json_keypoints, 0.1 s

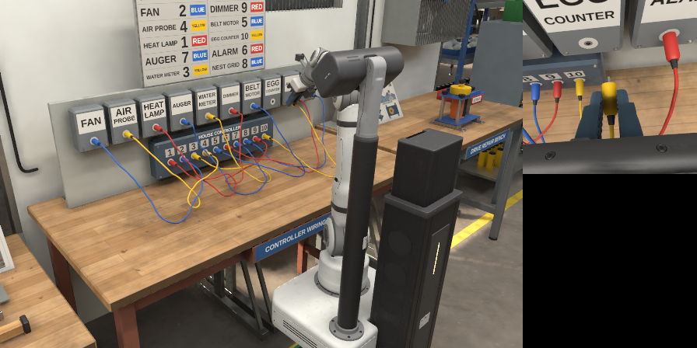R 551 -262 227, 64 -2 -77, -3 -100 1, 15. Base. Camera -616 932 661, 68 -61 -40, -67 -75 1
{"arm": {"points": [473.8, -258.9, 318.4, 551.4, -244.5, 226.4, 550.4, -279.0, 226.7]}, "base": [0.0, 0.0, 0.000]}

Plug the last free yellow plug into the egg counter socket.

{"arm": {"points": [497.7, -242.6, 315.1, 575.2, -233.4, 223.3, 574.9, -253.7, 223.3]}}
